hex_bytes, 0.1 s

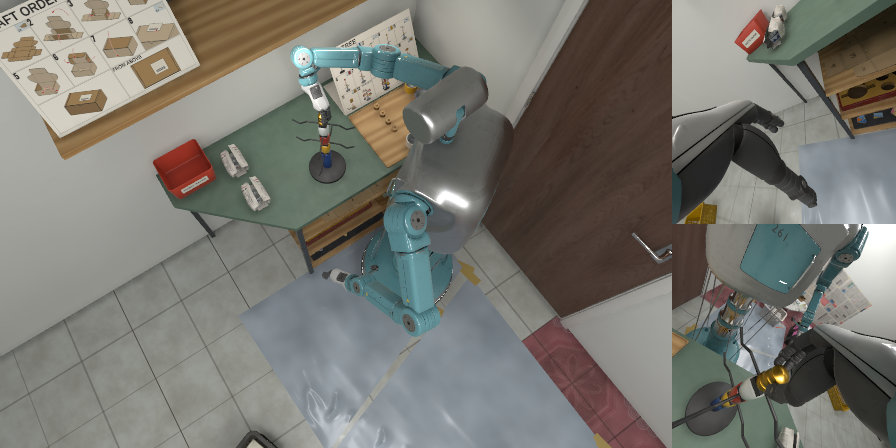R -95 1417 960, 0 100 0, 41 0 -91, 28, tips 16 24 124, 24 66 126, 6 68 126. L -39 1785 449, 0 100 0, 89 0 -46, 96, tips 15 12 123, 21 -106 124, 4 -106 125. Base. Camera 2586, -3 93 36, 100 3 0

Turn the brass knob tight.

800800800800800800E5780E84C7E58017D87F58007E07F2800800800800800800000800800800800800800800800800800800800
